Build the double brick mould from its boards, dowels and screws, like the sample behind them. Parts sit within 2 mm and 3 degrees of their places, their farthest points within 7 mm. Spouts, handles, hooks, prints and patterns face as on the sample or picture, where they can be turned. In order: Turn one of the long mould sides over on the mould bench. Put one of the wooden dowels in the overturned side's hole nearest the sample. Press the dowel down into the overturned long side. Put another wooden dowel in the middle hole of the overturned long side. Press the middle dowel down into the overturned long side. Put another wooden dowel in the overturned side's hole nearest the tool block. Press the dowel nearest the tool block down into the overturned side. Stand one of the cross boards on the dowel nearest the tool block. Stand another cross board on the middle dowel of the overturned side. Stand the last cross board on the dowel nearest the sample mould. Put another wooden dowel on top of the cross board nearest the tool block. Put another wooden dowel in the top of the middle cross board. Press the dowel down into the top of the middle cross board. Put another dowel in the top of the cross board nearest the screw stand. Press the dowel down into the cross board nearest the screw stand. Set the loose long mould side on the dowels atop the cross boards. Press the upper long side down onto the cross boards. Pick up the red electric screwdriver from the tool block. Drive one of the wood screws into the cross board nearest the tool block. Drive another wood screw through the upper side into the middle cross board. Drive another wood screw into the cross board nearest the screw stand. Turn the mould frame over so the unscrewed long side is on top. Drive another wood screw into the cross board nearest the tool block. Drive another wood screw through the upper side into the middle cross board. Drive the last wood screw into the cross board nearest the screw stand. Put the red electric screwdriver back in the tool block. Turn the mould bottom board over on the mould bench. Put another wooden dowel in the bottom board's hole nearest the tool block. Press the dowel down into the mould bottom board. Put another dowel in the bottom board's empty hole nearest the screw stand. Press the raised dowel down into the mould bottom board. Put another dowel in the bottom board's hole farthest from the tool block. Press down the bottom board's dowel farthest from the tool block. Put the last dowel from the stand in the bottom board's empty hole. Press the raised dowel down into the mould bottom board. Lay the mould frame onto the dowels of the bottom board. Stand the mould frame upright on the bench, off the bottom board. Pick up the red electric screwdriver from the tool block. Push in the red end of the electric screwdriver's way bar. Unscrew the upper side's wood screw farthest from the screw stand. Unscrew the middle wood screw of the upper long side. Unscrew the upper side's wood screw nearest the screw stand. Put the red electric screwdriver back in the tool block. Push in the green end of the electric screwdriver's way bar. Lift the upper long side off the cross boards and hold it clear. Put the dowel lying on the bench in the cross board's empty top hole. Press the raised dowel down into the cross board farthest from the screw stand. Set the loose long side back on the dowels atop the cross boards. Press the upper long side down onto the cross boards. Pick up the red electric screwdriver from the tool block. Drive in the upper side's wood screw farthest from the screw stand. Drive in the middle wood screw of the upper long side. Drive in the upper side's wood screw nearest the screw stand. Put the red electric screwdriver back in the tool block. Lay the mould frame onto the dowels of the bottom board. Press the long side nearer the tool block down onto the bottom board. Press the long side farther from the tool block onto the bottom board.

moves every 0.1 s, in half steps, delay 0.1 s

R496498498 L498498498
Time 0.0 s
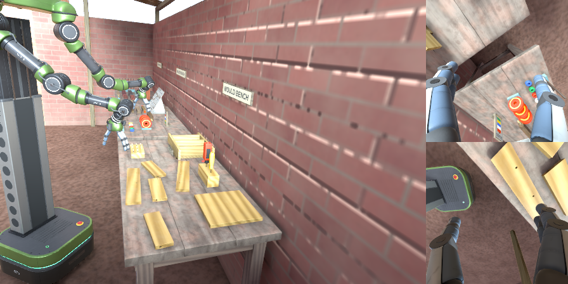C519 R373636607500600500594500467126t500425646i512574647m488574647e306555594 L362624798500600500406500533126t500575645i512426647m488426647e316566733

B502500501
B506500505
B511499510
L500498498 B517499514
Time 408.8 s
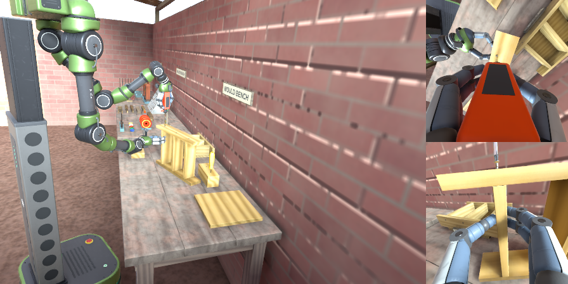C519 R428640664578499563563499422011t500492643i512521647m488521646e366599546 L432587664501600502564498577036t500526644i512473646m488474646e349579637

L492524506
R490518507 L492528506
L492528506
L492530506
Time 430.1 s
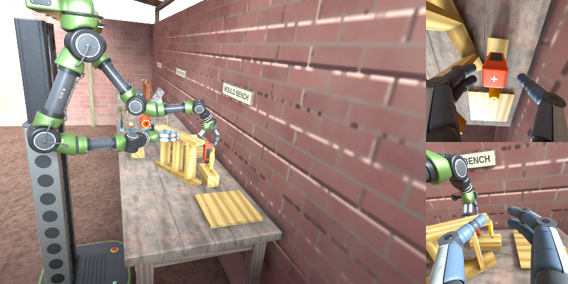C519 R458605579593496537537500407036t500473645i512526647m488526646e344590492 L502629633501600500595499532071t500545646i512456646m488457646e399580623

L498366500
L496390500
L496432500
L496474500
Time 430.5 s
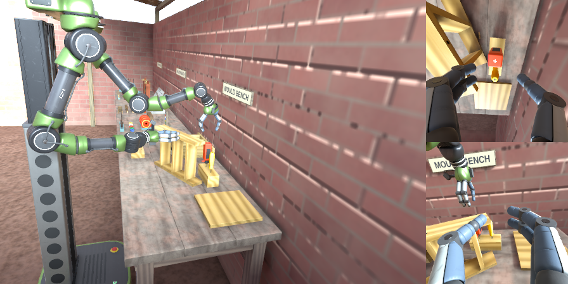C519 R458605579593496537537500407036t500473645i512526647m488526646e344590492 L502607633500600501595500532071t500545646i512456646m488457646e403577623

hold
hold
hold
hold
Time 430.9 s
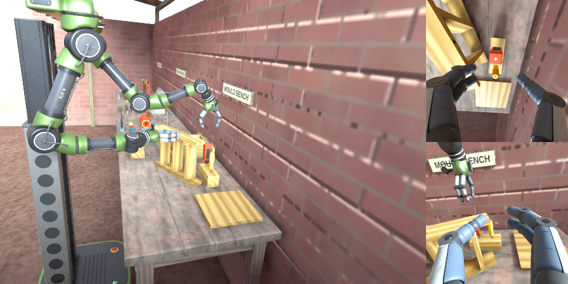C519 R458605579593496537537500407036t500473645i512526647m488526646e344590492 L502604633500600500595500532071t500545646i512456646m488457646e404576624

B500499500
B500493500
B500482500
B499468500
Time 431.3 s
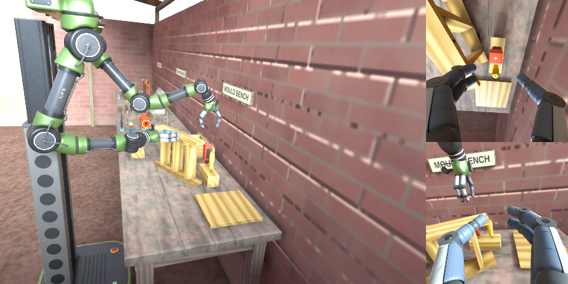C519 R459605577593496537537499407036t500473645i512526647m488526646e345590489 L503604632500600500595500532071t500545646i512456646m488457646e405576620

B499457499
B499448499
B499443499
B498442500
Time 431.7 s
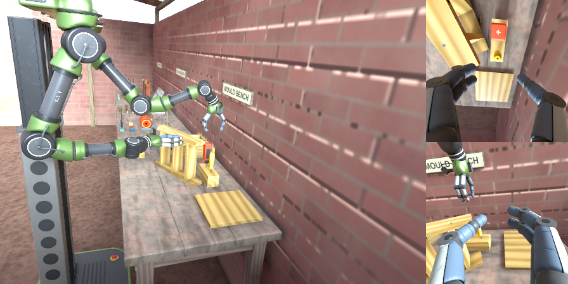C519 R466605555593496537537500407036t500473645i512526647m488526646e351590469 L510604609500600501595500531071t500545646i512456646m488457646e412576600

B499445499
B499451499
B499459499
B499470500
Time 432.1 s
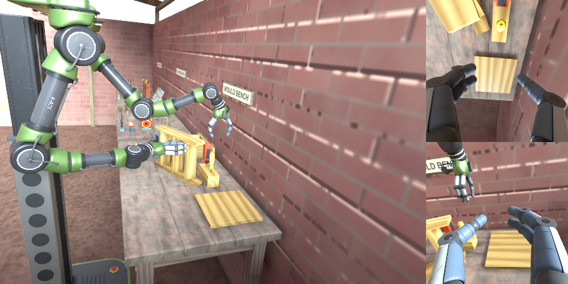C519 R472605535593496537537500407036t500473645i512526647m488526646e357590452 L516604590500600501595500531071t500545646i512456646m488457646e417576583

B500482500
hold
hold
hold
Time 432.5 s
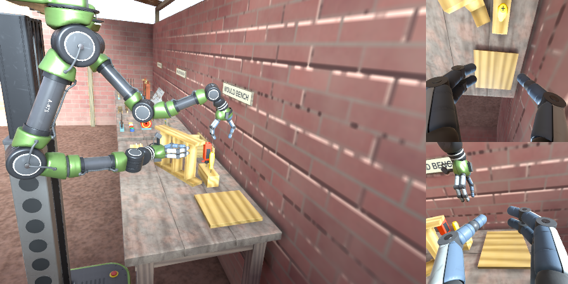C519 R474605529593496537537500407036t500473645i512526647m488526646e360590443 L518604584500600501595500531071t500545646i512456646m488457646e419576575

hold
hold
hold
hold
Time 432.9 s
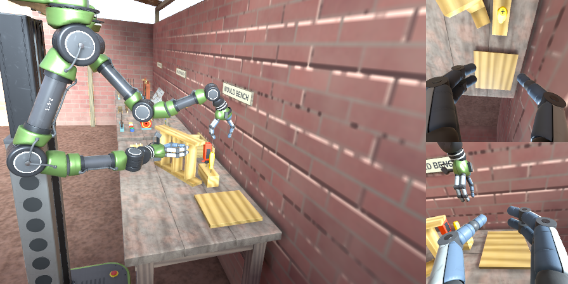C519 R474605530593496537537500407036t500473645i512526647m488526646e359590444 L518604585500600500595500531071t500545646i512456646m488457646e419576575

hold
hold
hold
hold
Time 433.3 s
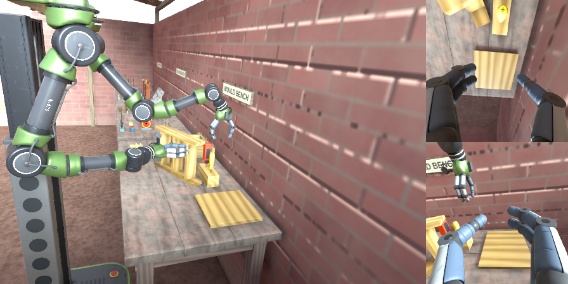C519 R474605530593496537537500407036t500473645i512526647m488526646e359590444 L518604584500600501595500531071t500545646i512456646m488457646e420576575

hold
hold
R498504500 L498504500
R498514500e502516502 L498514500e502514500
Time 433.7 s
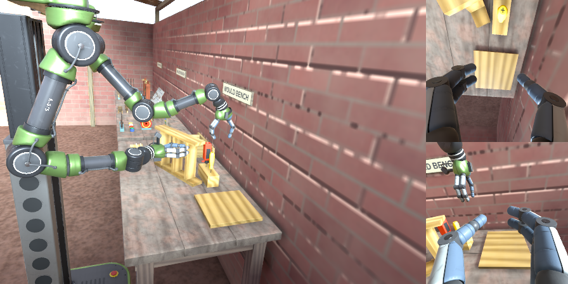C519 R474605530593496537537500407036t500473645i512526647m488526646e359590444 L518604584500600500595500531071t500545646i512456646m488457646e419576575

R498528500e500532502 L498528500e502530500
R498544500e500546502 L496542500e502546500
R498556500e502552502 L498554500e500552500
R498562500e502554502 L498560500e498554500
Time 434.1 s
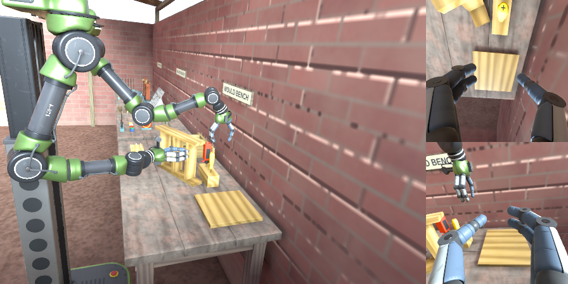C519 R474611530593496537537500407036t500473645i512526647m488526646e359595444 L518610584500600500595500531071t500545646i512456646m488457646e419580575

R496560500e502554502 L498560500e498554500
R496554500e502554502 L498554500e500552500
R496552500e502552500 L498552500e500552500
R498552500e502552502 L498550500e500550500
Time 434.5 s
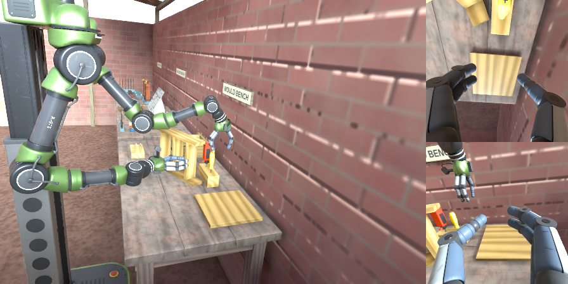C519 R474621530593496537537500407036t500473645i512526647m488526646e360604444 L518620584500600500595500531071t500545646i512456646m488457646e419590575

R498548500e500552502 L498548500e502550500
R498550500e500552502 L498550500e502550500
R498550500e500552502 L498550500e502550500
R498548500e500552502 L498548500e502550500
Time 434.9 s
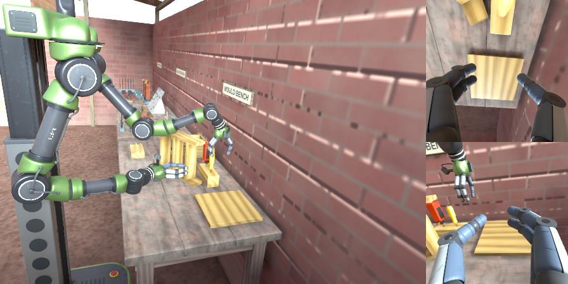C519 R474630530593496537537500407036t500473645i512526647m488526646e360613444 L518629584500600500595500531071t500545646i512456646m488457646e419599575

R498548500e500552500 L496546500e502550500
R498548500e500552500 L496548500e502550500
R498548500e500552500 L498548500e502550500
R498544500e500552500 L498546500e502550500
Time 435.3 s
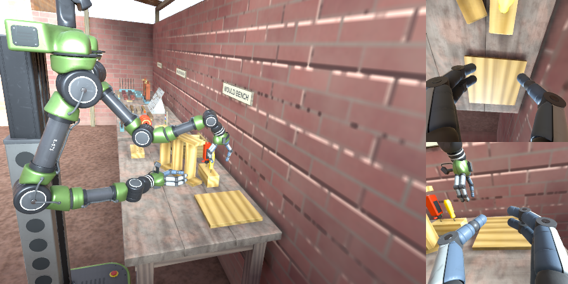C519 R474640530593496537537500407036t500473645i512526647m488526646e360624444 L518639584500600500595500531071t500545646i512456646m488457646e419610575

R498536500e500550500 L498536500e504546500
R498524500e500534500 L498522500e504532500
L498508500
hold
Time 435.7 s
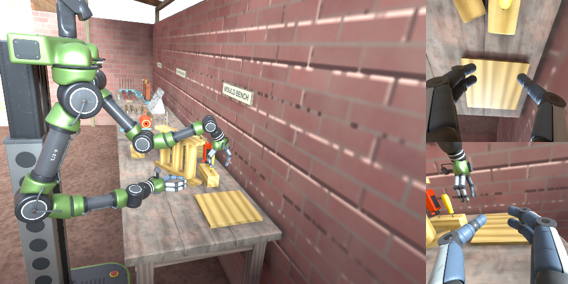C519 R474645530593496537537500407036t500473645i512526647m488526646e359630444 L518644584500600500595500531071t500545646i512456646m488457646e419616575

hold
hold
R503496516486492495500t500495500i500505500m500505500 L504506500494486498500t500504500i500496500m500496500
R510492529473486490500t500487500i500513500m500513500 L510510499488472495500t500512500i500488500m500487500
R518490537461482486500t500479500i500521500m500521500 L514514501482460493500t500516500i500484500m500484500
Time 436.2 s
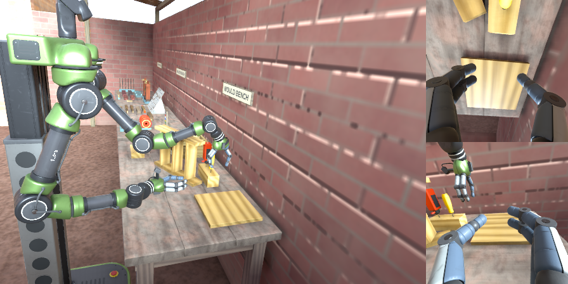C519 R474645531592496539539495408040t500471645i512528647m488528646e360631445 L518645584500600499594500535075t500546646i512455646m488455646e420616575

R522492537459480486500t500474500i500526500m500526500 L514516501481458491500m500487500
R524494533457480486500t500477500i500524500m500524500 L514516501481458491500
R526496529457480486500 L512516499481458491500
R530496526457480486500 L512516499480456493500
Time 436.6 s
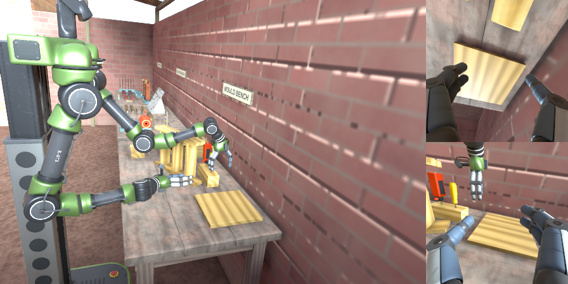C519 R478643538586499551548470417094t500444646i512555647m488555647e365634451 L521647584507599488582501557103t500561646i512441646m488441647e420616576

R533498524459480486500t500497500 L512516499480456493500
R537500520459482488500 L514514501482458493500
R541502518459482488500 L514516499481458491500
R543502516457482486500 L514514499481458491500
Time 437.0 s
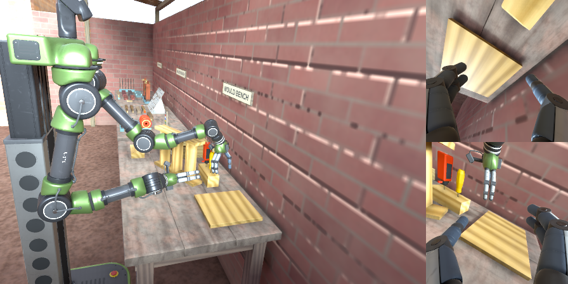C519 R483643542581505559553450432104t500439646i512560647m488560647e371637456 L524650584514597480567506574104t500561646i512440646m488440647e420616576

R545504511457480486500 L514516499481458491500
R549504509457480486500 L514516499482458493500
R552506507459480486500 L514516499482458493500
R554508505459480486500 L514514499482458493500
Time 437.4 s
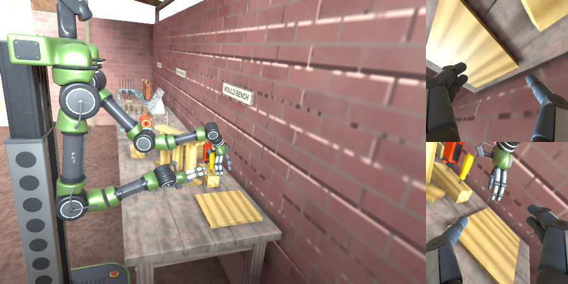C519 R491645544574515565555431453104t500439646i512560647m488560647e382639463 L527653583525593474546512588104t500561646i512440646m488440647e420616576

R556510501459480486500 L512516499482456493500
R560512497457480486500 L512514497481456491500
R564512494457480486500 L512516497479458491500
R566514492459480486500 L514516497479458491500
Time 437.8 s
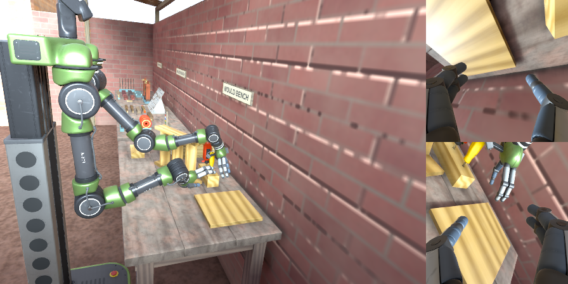C519 R501647545568525569552417479104t500439646i512560647m488560647e396640469 L530656583536589472523521595104t500561646i512440646m488440647e420615576

R570516490459482486500 L514516497482458493500
R573518486459482486500 L514516497482458493500
R575520484457482486500 L512514497482458493500
R577522479457480486500 L512514497482458493500
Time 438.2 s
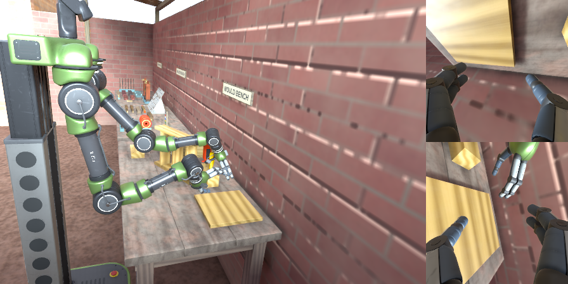C519 R513650543562537569546411506104t500439646i512560647m488560647e410638474 L533659583547584472499532595104t500561646i512440646m488440647e421615576

R581524477457480486500 L512514497481458491500
R585526473459480486500 L514516497481458491500
R586528471459482486500 L514516497480458493500
R590530469459482486500 L514514495480458493500
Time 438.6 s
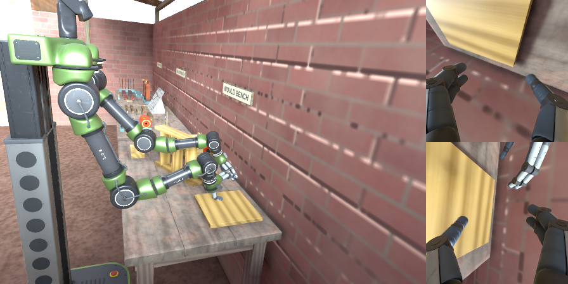C519 R528655539557549566536413534104t500439646i512560647m488560647e424634479 L536662582558578477478543587104t500561646i512440646m488440647e421615575

R592530467457482486500 L514514495480458493500
R596532462457480486500 L514514495481458491500
R596532458457480486500 L514516497481458491500
R594534458461482486500 L512516497482456493500
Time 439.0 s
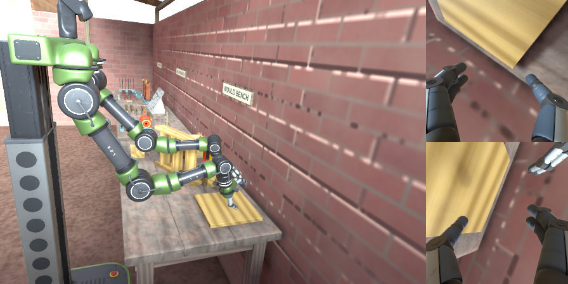C519 R544661533554560559524422558104t500439646i512560647m488560647e437627483 L539664582566573483459554573104t500561646i512440646m488440647e422614575

R586530461465484486500 L512514497482460493500
R557520473475490491500 L508508498488472495500
R527508486488496495500
hold
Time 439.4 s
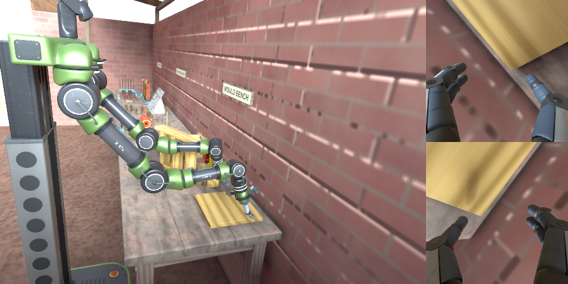C519 R560667526553569550511436576104t500439646i512560647m488560647e450618485 L542667581573568493446563555104t500561646i512440646m488440647e424612574

hold
hold
R498514502 L498516498
R498530504 L498532496
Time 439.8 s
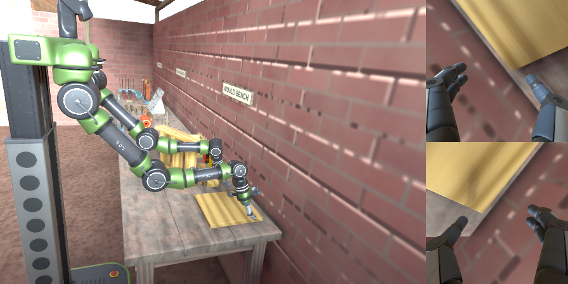C519 R560667526553569550511436576104t500439646i512560647m488560647e450618486 L542667581573568493445564554104t500561646i512440646m488440647e424612573

R496538506 L498538494498500500500
R496534506 L498532494
R494524506 L500522492
R493514510 L499514490
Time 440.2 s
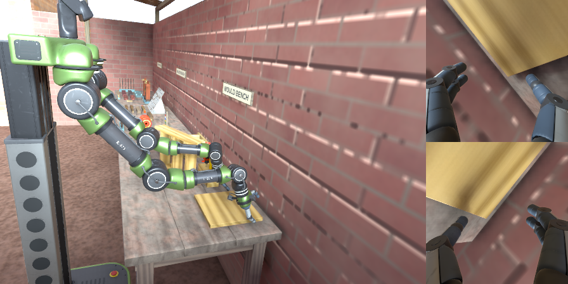C519 R560673527553569550511436576104t500439646i512560647m488560647e450618486 L542673580573568493445564554104t500561646i512440646m488440647e425611573

R491506515 L503506486
R489504521 L503502482
R489502523500500500500 L505502478
R491502523 L505502478
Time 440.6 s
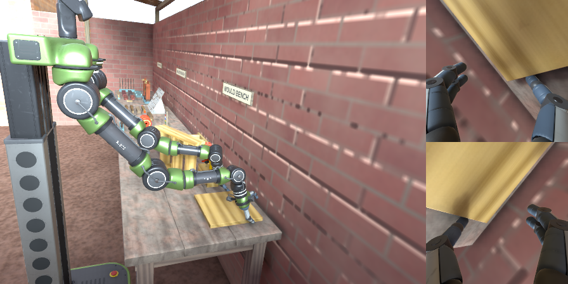C519 R560674529554568549511437577103t500439646i512560647m488560647e450618487 L543674578573568493445564554104t500561646i512440646m488440647e426610572

R489504525 L504504474
R488506527 L504504472
R486506527t500506501 L504506470t500494501
R484508527t500509502 L502506470t500491502
